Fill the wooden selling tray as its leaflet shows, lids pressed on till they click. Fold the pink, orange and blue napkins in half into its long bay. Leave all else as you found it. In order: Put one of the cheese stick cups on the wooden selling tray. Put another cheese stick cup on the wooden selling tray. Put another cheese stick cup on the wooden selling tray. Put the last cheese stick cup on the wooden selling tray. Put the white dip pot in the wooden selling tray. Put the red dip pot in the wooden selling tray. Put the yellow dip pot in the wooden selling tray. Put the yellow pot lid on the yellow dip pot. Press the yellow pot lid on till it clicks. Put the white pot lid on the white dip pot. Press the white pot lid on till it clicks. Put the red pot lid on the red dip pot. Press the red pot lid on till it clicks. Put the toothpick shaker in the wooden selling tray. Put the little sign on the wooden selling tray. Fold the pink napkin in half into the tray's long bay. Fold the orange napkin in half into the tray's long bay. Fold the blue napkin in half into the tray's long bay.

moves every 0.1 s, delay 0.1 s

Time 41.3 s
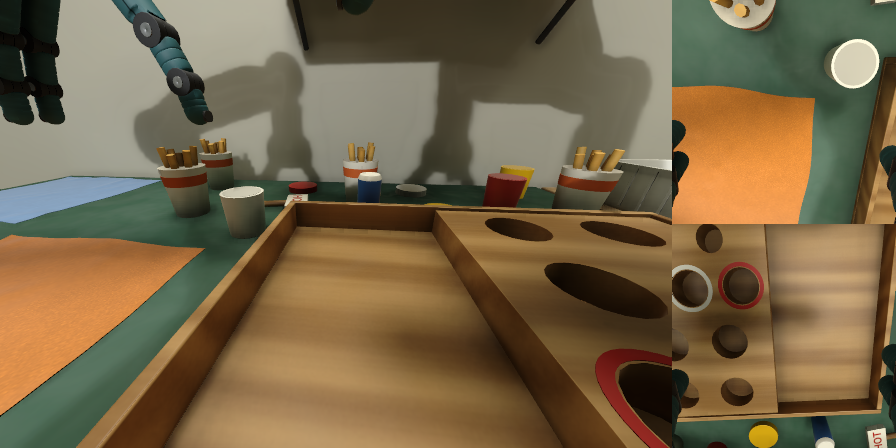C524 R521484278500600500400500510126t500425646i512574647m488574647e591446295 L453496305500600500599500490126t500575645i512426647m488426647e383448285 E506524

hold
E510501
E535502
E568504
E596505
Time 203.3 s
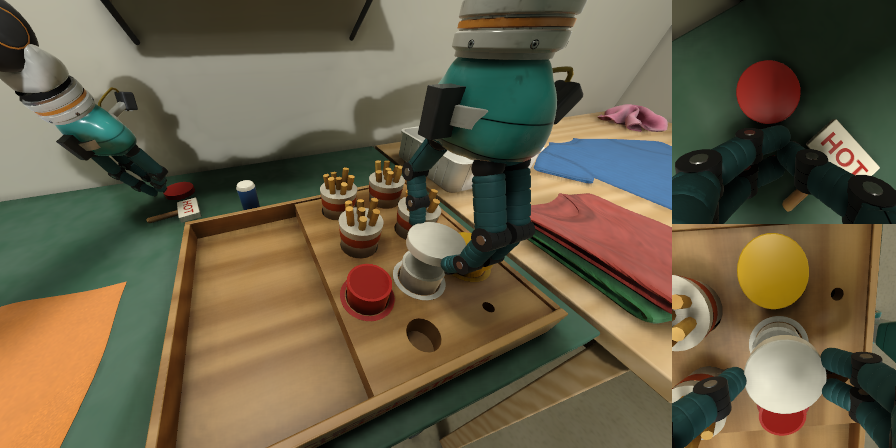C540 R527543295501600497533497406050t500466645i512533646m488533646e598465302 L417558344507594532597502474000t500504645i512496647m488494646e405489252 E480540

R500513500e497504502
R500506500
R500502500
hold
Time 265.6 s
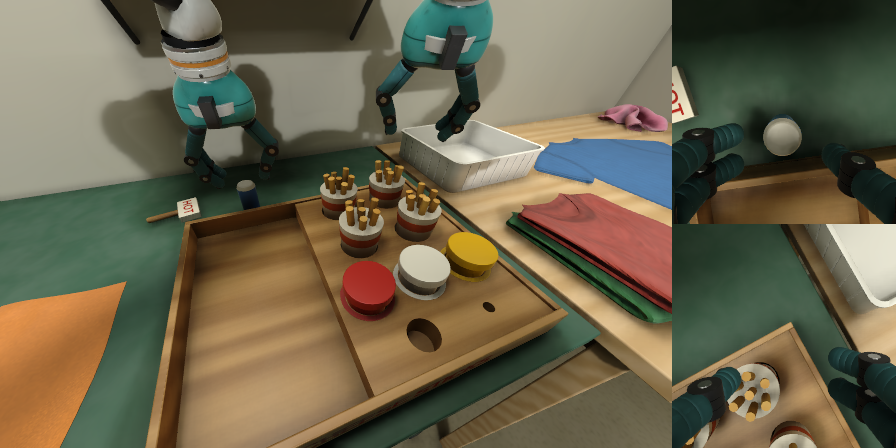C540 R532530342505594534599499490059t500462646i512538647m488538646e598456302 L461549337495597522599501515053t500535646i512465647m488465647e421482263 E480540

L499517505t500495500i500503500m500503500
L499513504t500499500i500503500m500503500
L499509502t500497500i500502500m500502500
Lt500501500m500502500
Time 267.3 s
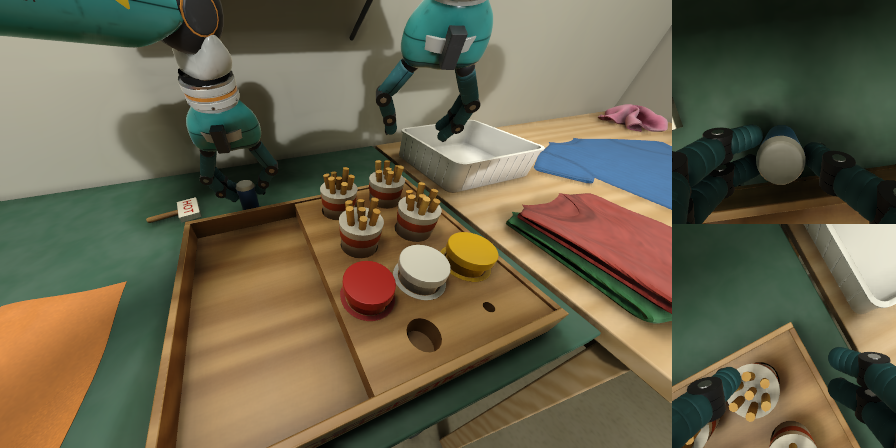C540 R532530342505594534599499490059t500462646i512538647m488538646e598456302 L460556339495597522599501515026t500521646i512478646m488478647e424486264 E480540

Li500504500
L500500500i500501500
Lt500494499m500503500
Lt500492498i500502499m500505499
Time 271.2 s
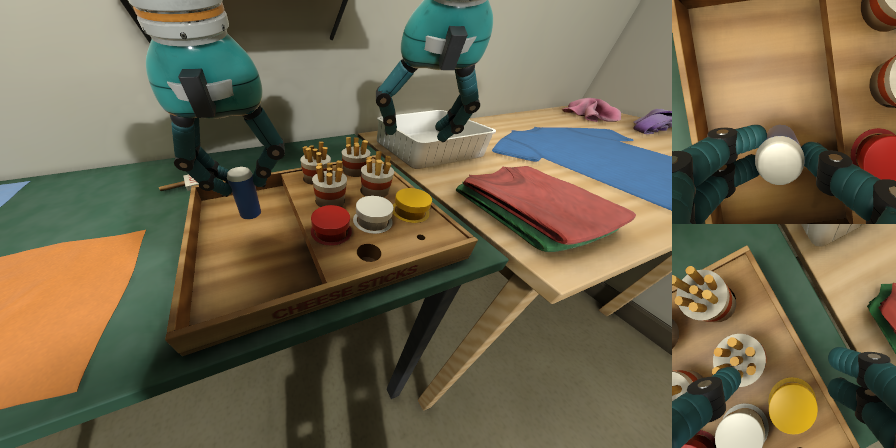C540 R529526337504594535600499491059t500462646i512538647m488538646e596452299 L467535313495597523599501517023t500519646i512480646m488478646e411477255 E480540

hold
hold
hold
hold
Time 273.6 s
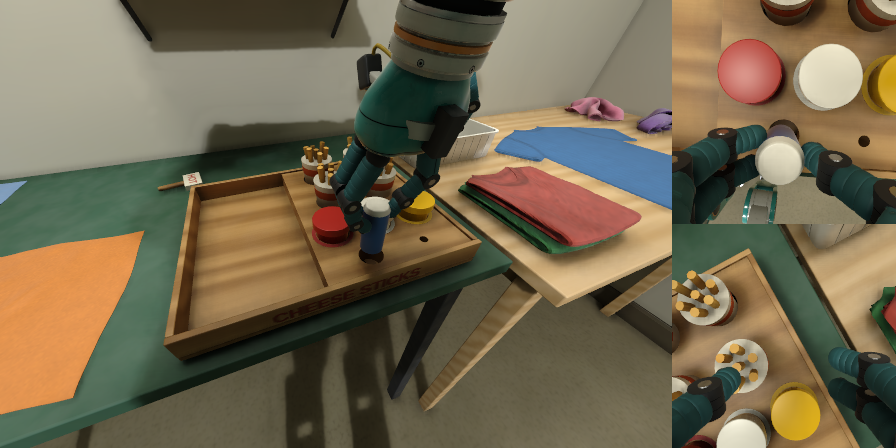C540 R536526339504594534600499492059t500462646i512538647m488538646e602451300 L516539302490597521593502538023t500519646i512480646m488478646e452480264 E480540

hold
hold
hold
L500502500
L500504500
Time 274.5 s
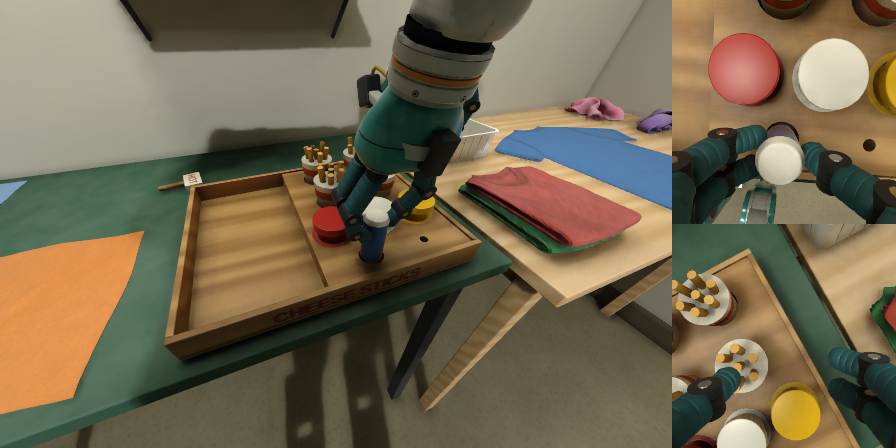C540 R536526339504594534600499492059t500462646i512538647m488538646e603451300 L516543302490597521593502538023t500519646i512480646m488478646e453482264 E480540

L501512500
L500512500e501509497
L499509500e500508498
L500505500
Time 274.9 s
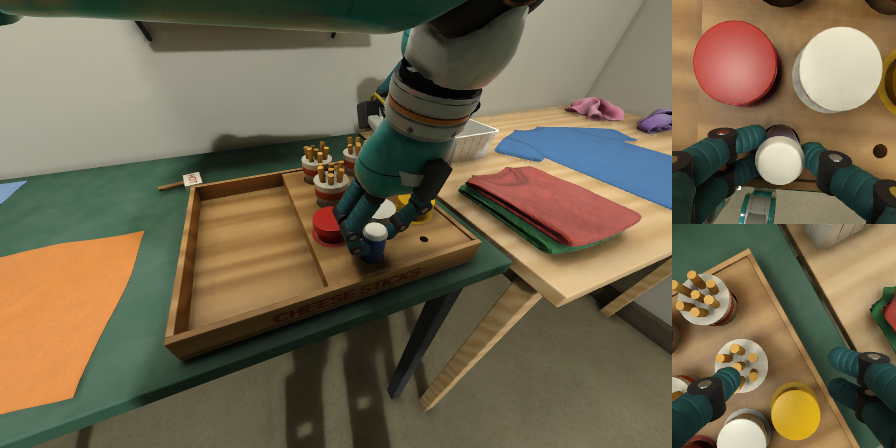C540 R536526339504594534600499492059t500462646i512538647m488538646e602451300 L516549302490597521593502537023t500519646i512480646m488478646e453485263 E480540

L500502500
hold
hold
Lt500494498i500504499m500505499
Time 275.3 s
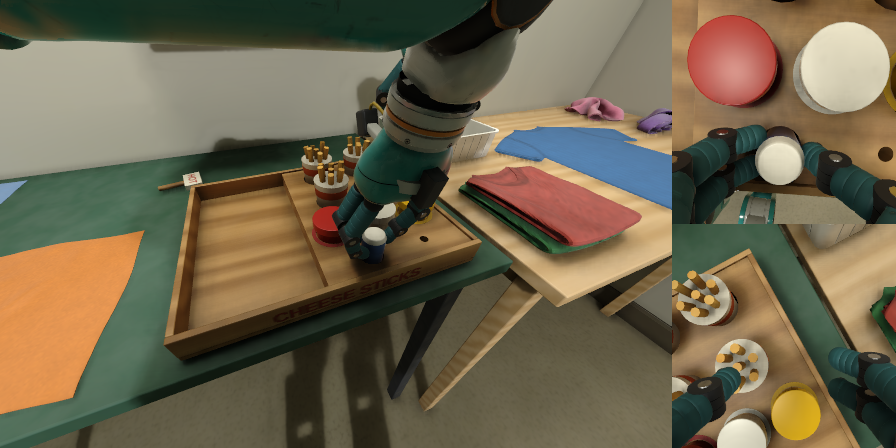C540 R536526339504594534600499492059t500462646i512538647m488538646e603451300 L516549302490597521593502537023t500519646i512480646m488478646e453486263 E480540

Lt500498500i500501500m500502500
Lt500501500i500499500m500499500
Lt500502500i500498500m500498500
L500501500t500503500i500497500m500497500
Lt500504500i500496500m500496500
Lt500510500i500491500m500492500
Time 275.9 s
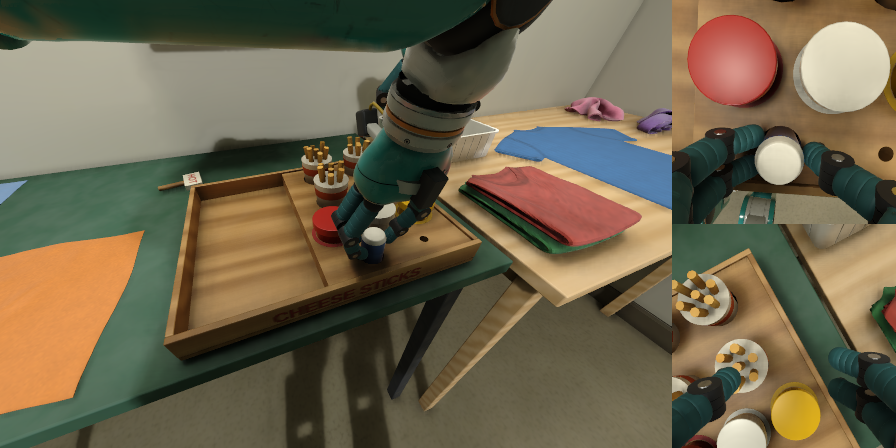C540 R536526339504594534600499492059t500462646i512538647m488538646e603451300 L516550302490597521593502538028t500522646i512478646m488476647e453486263 E480540

Li500493500m500495500
hold
hold
hold
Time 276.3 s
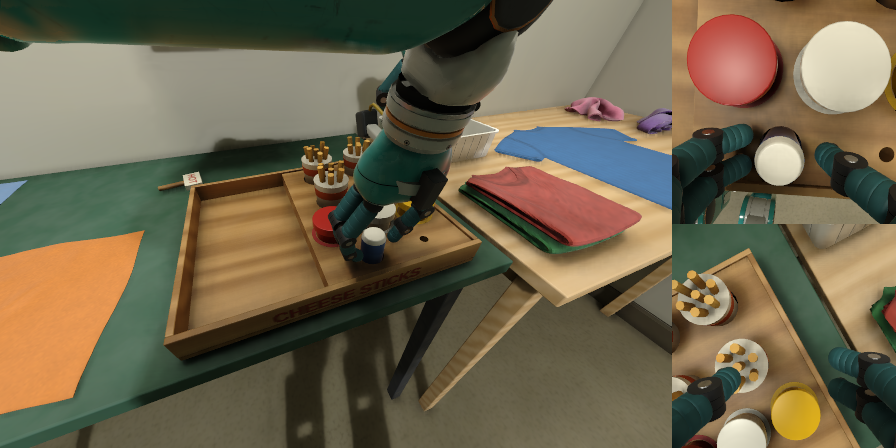C540 R536526339504594534600499492059t500462646i512538647m488538646e603451300 L516550302490597521593502538043t500530646i512471647m488470647e453486263 E480540

hold
L500494500
L501488499
L500479498
L497472497t500501500i500499500m500499500
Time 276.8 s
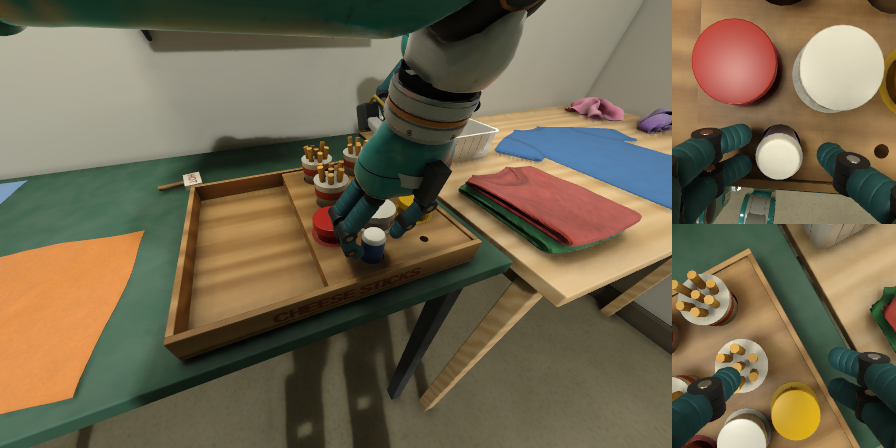C540 R536526339504594534600499492059t500462646i512538647m488538646e603451300 L516547302490597521593502537044t500531646i512470647m488470647e453484263 E480540

L486468493498500499500
L472469489496499498500i500498500
R498500499499502500500 L463477488496499498500i500499500m500499500
R496500497499504500500t500499500 L461486487497500498500t500501500i500499500m500499500
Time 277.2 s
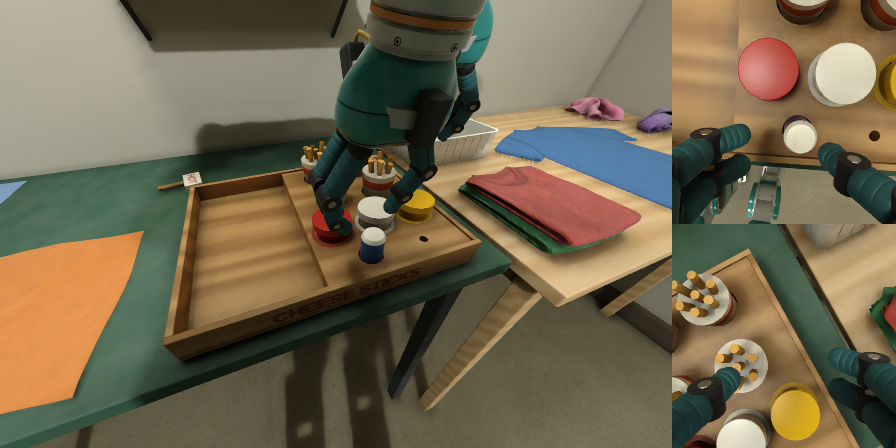C540 R536526339504594534600499492059t500462646i512538647m488538646e602451300 L510534299491598518592501538045t500532646i512469647m488470647e445479264 E480540

R493500495498507501500 L460493486497500499500e460503488
R491499492496510501500t500498500i500502500m500501500 L458495485497500499500i500499500m500499500
R488499490495513501500 L456496484497500499500
R485500488495515502500t500497500i500503500m500503500 L455496485497500499500t500501500i500499500m500499500
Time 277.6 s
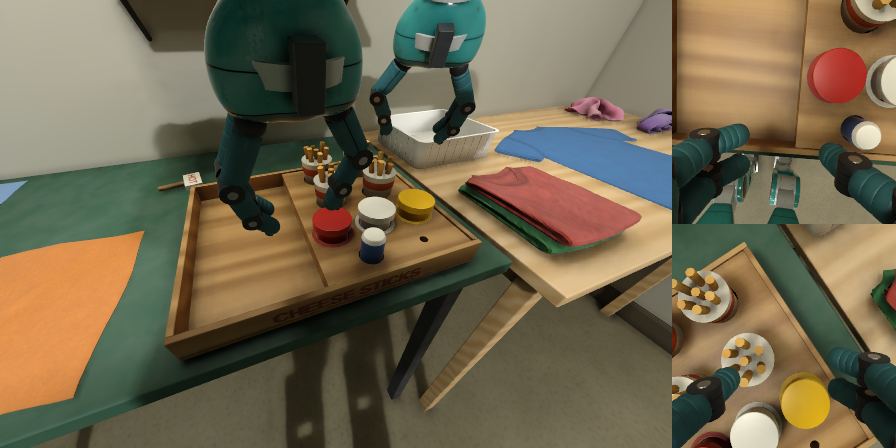C540 R532526336507595529598500479060t500461646i512538647m488538646e598452302 L491530292494599514592500538047t500533646i512469647m488469647e422479256 E480540

R483500487495516502500i500502500 L455497484497500500500m500499500
R483500487495516502500t500497500i500503500m500503500 L455497484497500500500t500501500i500499500m500499500
R482500486495516502500i500502500 L455497484497500499500m500499500
R480500484495516503500t500497500i500503500m500503500 L456497485497500499500t500501500i500499500m500498500
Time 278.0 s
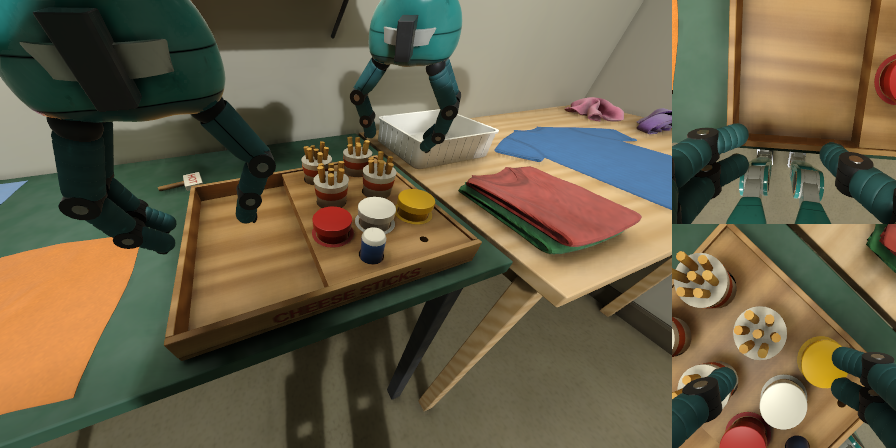C540 R525526330510597520590500457066t500458646i512541647m488541646e590454305 L471528284495599510592501538049t500533646i512468647m488468647e405478245 E480540

R479501483495515504500t500498500i500502500 L456497484i500499500
R478502483495515504500t500497500i500503500m500503500 L457497483497501500500t500502500i500498500
R477503482496516504500t500498500i500502500 L457497483497501499500
R475504481496516504500t500497500i500503500m500503500 L458497482497501499500m500499500
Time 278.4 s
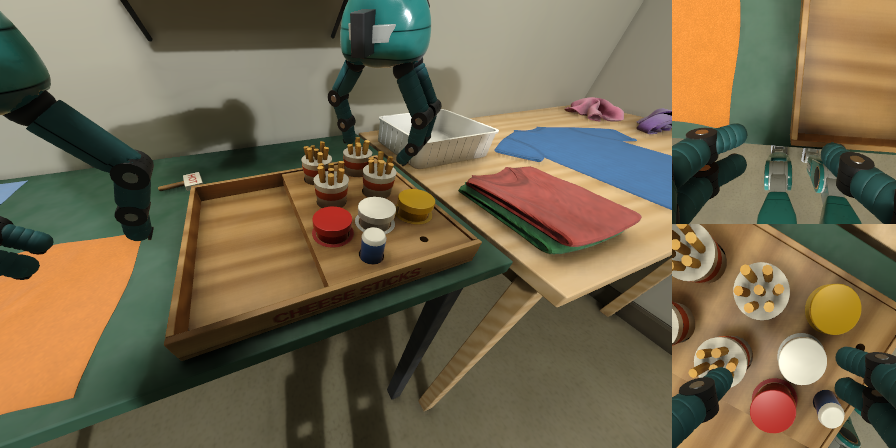C540 R517526324508599512579501439070t500456646i512543647m488543646e585455306 L454527278496600507593501538050t500534646i512467647m488467647e394475234 E480540

R474504481496515504500t500498500i500502500 L458497481497501499500i500499500
R474505480495515504500t500498500i500502500m500502500 L458497482497501499500t500501500i500499500m500498500
R475505481496514504500e483504502 L462498483497501499500
R478504483497512504500t500499500i500502500m500502500 L469498485497501499500i500499500m500499500
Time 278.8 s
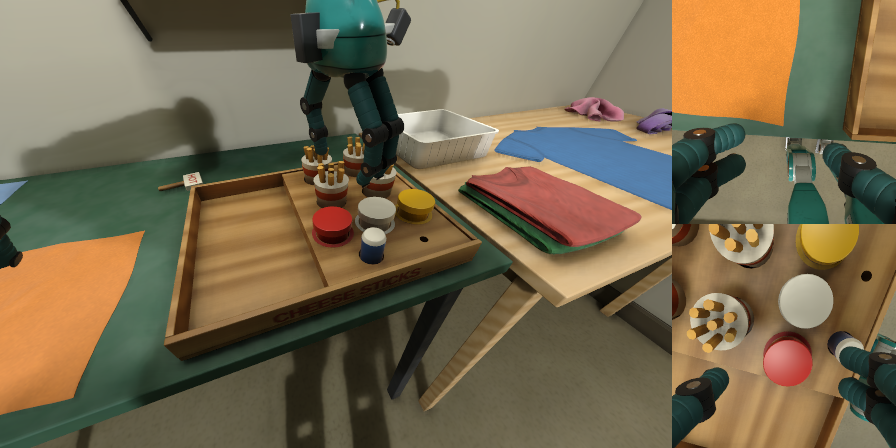C540 R505529314504600504561500421075t500453646i512546647m488546646e575459308 L434526268498600502593501536053t500536646i512466646m488465647e381470213 E480540

R484503488497509503500t500499500 L478499489
R491503492498505501500i500501500m500501500 L486499494
R496501497 L494500497
hold
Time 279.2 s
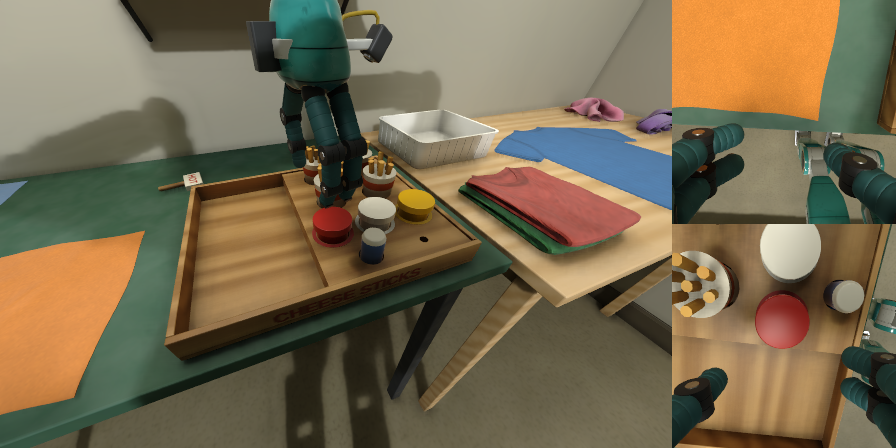C540 R499530309501600500552500414077t500452646i512547647m488547646e572460308 L426525264499600500594501535054t500536646i512465646m488465647e379468207 E480540

R500500500500500501500
hold
hold
hold
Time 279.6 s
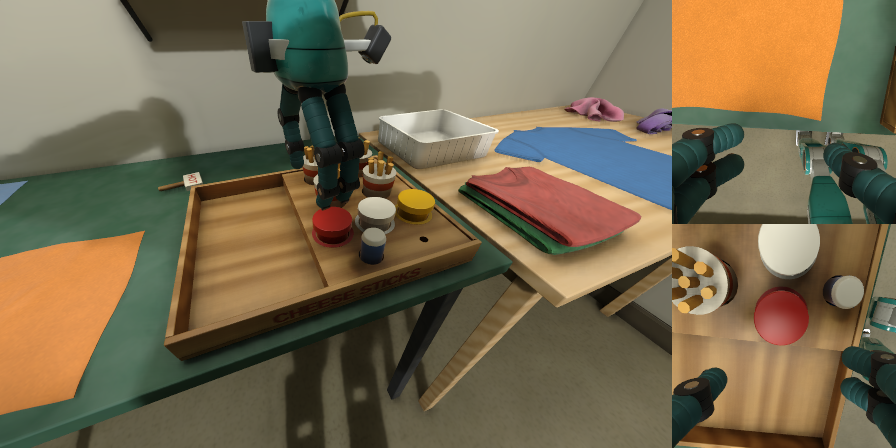C540 R498530309500600500551500414078t500452646i512547647m488547646e572460308 L426525264499600500594501535054t500536646i512465646m488465647e379467206 E480540

B503503500
B507508500
B511513500
B516519500
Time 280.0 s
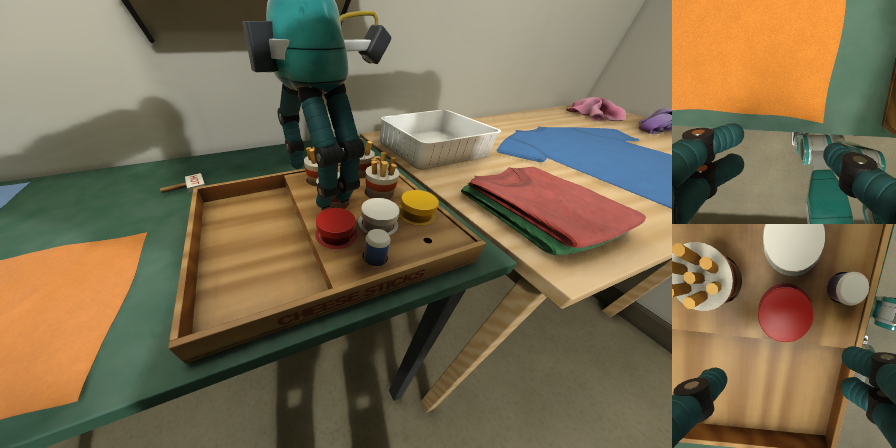C539 R494532312500600500549500413078t500452646i512547647m488547646e567462310 L419527269499600500594501533054t500536646i512465646m488465647e372470212 E480540

B520524500
B523528500
B526531500
B529534500
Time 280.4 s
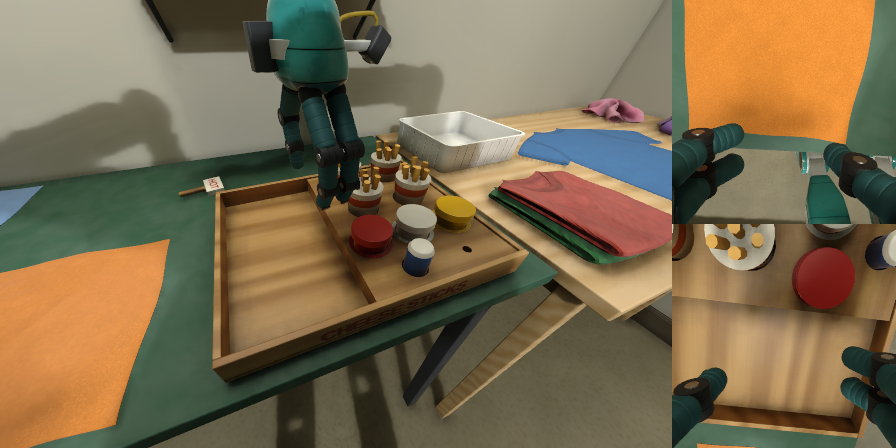C540 R491532313500600500551500414078t500452646i512547647m488547646e564462312 L417527269499600500594501534054t500536646i512465646m488465647e370469212 E480540

B530535500
R499500501 B530536501
B530536501
B530535500
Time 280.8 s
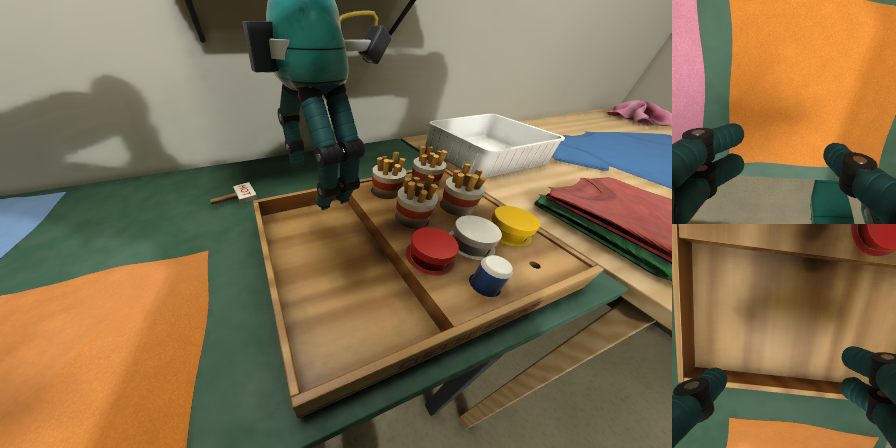C540 R492534313500600500551500414078t500452646i512547647m488547646e568465311 L419530268499600500594501535054t500536646i512465646m488465647e374472210 E480540

B528533500
B526531500
B523528500
B520524500
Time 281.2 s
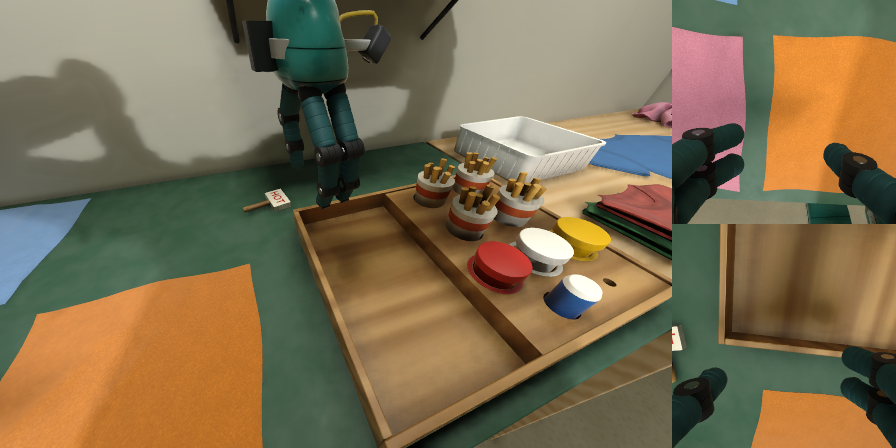C541 R490529310500600500553500415078t500452646i512547647m488547646e564459310 L418524264499600500593501536054t500536646i512465646m488465647e372466206 E480540

B516518500
L501499500 B511513500
B507508500
hold
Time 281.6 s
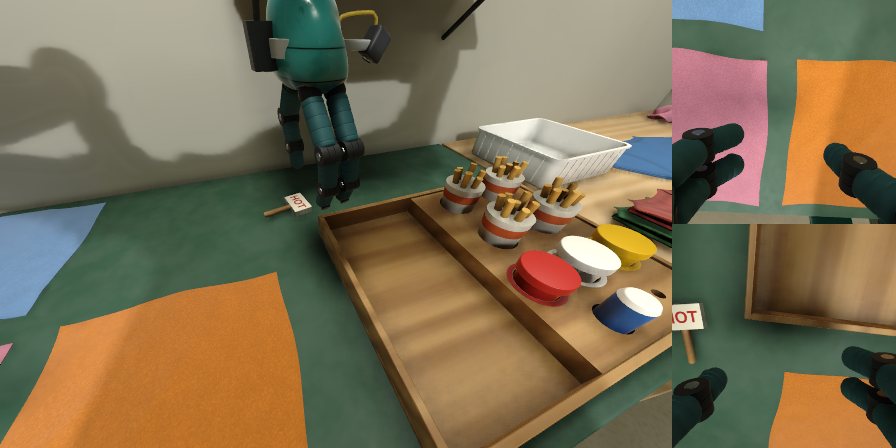C540 R498535313500600500551500414078t500452646i512547647m488547646e571465311 L424530268499600500594501535054t500536646i512465646m488465647e378473210 E480540

hold
hold
hold
hold
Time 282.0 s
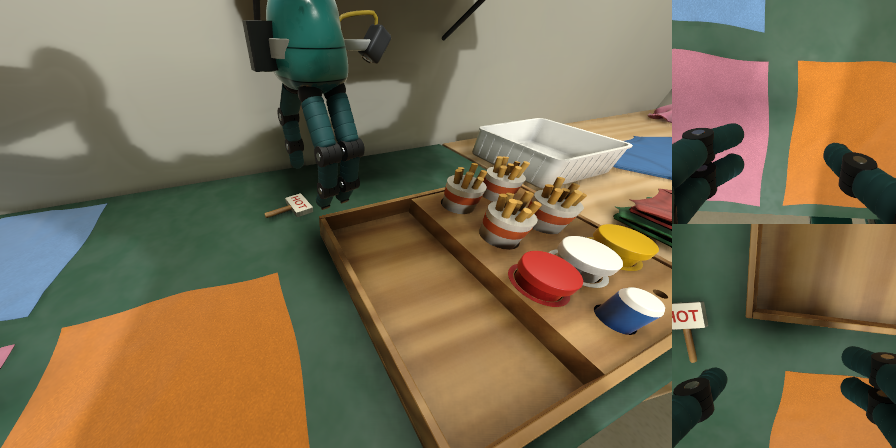C540 R498535313500600500551500414078t500452646i512547647m488547646e571465311 L425530268499600500594501535054t500536646i512465646m488465647e378473210 E480540

R498503502501500500500
R496506504502500501500
R493511508504500501500
R490515512506500502500
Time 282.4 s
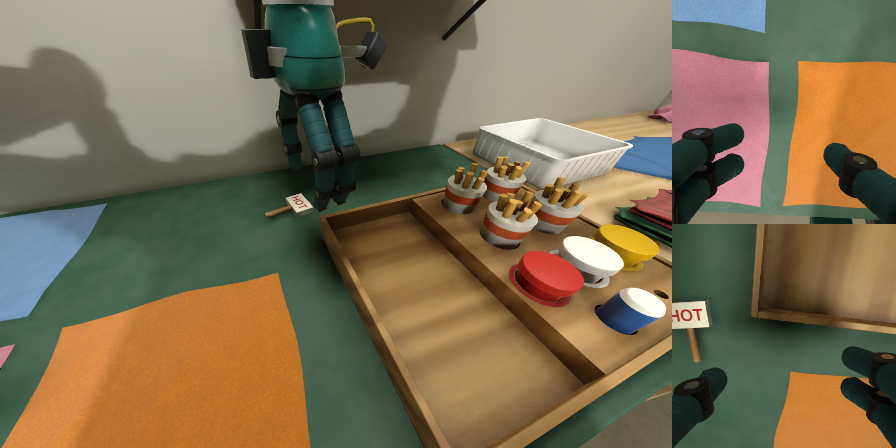C540 R497538315499600504551503414078t500452646i512547647m488547646e570467311 L425530268499600500594501535054t500536646i512465646m488465647e378473210 E480540

R487519517507500502500
R486521520508501503500
R489521522507501503500
R491521524506500502500
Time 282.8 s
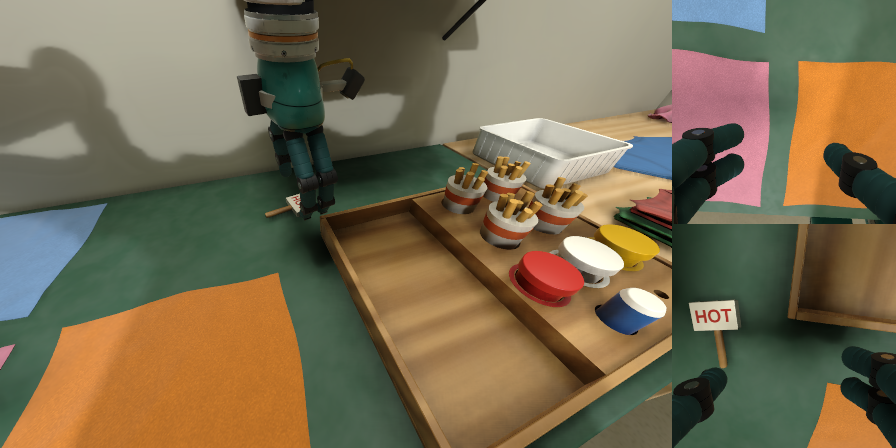C540 R491546323496599514550514415078t500452646i512547647m488547646e566472311 L425530268499600500594501535054t500536646i512465646m488465647e378473210 E480540

R491520525505500502500
R491520526504500502500
R493519526503500501500
R494519526501500500500i500499500m500499500
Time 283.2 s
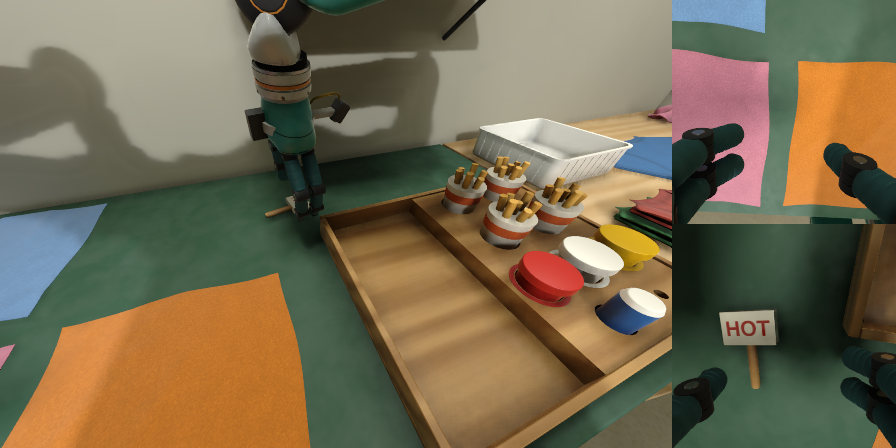C540 R488554333494598519550519415078t500452646i512547647m488547646e563476311 L425530268499600500594501535054t500536646i512465646m488465647e378473210 E480540

R496516525497500499500
R500513523493500498500
R502509517494500498500
R502506509496500498500
